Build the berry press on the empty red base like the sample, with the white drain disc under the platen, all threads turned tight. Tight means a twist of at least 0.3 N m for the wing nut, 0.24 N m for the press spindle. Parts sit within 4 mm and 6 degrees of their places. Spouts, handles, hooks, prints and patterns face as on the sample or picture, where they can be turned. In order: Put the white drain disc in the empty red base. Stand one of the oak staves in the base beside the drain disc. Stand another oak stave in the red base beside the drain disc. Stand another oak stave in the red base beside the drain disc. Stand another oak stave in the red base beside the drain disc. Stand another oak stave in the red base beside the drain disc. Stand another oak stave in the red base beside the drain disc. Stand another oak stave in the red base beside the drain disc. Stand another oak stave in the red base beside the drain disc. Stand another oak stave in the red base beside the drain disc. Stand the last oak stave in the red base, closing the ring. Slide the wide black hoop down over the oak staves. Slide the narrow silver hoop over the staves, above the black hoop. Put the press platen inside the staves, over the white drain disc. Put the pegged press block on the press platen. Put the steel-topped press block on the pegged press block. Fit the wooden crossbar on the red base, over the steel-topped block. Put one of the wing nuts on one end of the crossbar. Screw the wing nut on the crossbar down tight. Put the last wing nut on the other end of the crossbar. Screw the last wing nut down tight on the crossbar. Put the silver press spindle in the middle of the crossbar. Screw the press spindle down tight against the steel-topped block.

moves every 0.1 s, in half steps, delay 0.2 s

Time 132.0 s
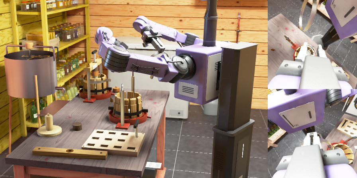C516 R537583721552554434421500438012e584584790 L502601707571567522530500405036e483574611

R503432403500464500500 L567512525496604463500
R503462428500474500500 L557516522492596468500
R502486458500486500500 L545522518491576475500
L529524515492554484500
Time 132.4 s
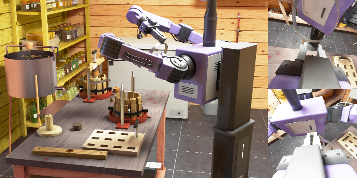C516 R538568701568553449440501420012e570567768 L514603712582548468463500407036e477566647

L517520508496528492500
hold
hold
R501500498 L500500497500500500500
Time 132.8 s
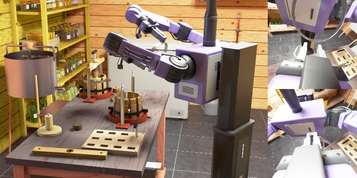C516 R538568699569553451442501419012e569566765 L518606714575541447442500418036e479567660

hold
hold
hold
hold
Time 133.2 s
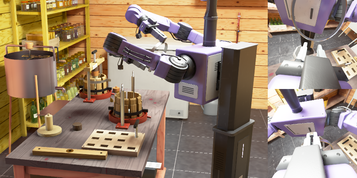C516 R538568699569553451442501419012e569566765 L518606713575541447442500418036e479567660

hold
hold
L509504495503500502500
L519508489503500505500
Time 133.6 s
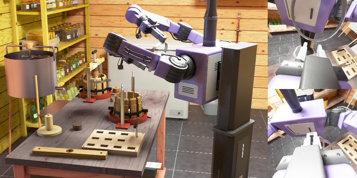C516 R538568699569553451442501419012e569566765 L518606713575541447442500418036e479567660

L526512483
L528514481
L520510485
hold
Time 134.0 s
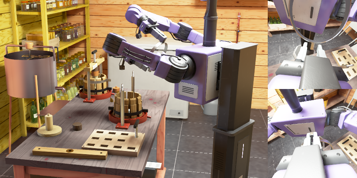C516 R538568699569553451442501419012e569566765 L521608712574543448442500418036e478567658

hold
hold
L501500498500500500464
hold
hold
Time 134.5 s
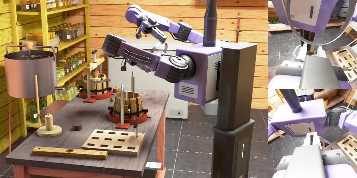C516 R538568699569553451442501419012e569566765 L522609710574543448442500418036e478568657

L500500500
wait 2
R500500500502500501500
R498508499503498505500 L490504503503498505500
R494516498507496511500 L481510505505496509500
R488534499512492517500e501482486 L463518509512492517500
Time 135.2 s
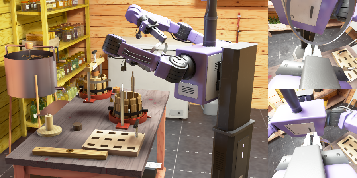C516 R538568699569553451442500419012e569566765 L522609710574543448442500418011e478568657

R484548498516488525500e504476482 L447524512517488524500
R480560499521486532500e504474482 L433530513519486531500
R477568500523486536500e503482487 L426532516521484535500
R476574501521486537500e499494494 L425532514520484536500
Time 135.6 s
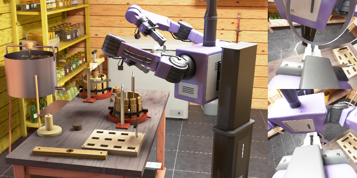C516 R536572699566561456445500417012e569564764 L518611711572552453445500416011e477568654

R476578504521484537500e500498497 L423530513520484536500
R475578506520484539500e498508503 L423528510517484536500
R475580506519484538500e495520509 L425526507517484536500
R474582507517484539500e489538514 L427526506516486538500
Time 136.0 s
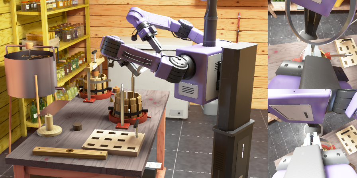C516 R532584699555578470452500412012e569563762 L505617714563571467453501412011e476569649

R473584509516484538500e488556521 L429524505516486538500
R470586512515484540500 L431524504515486540500
R469586514515484540500 L432524502513484538500
R468590515513484538500 L435526502513484538500
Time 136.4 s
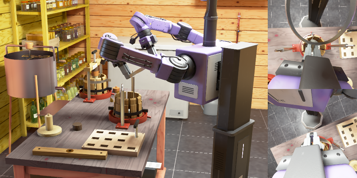C516 R528597700538591484461500408012e568567764 L493622715547586480461500408011e476570643

R465594515513484538500 L436528500513484538500e498516470
R464602517512484540500 L439532500512484540500
R462610519512484540500e498618519 L440538498510484539500e499512482
R462620519509484537500e506634515 L447552496509484537500e499520476
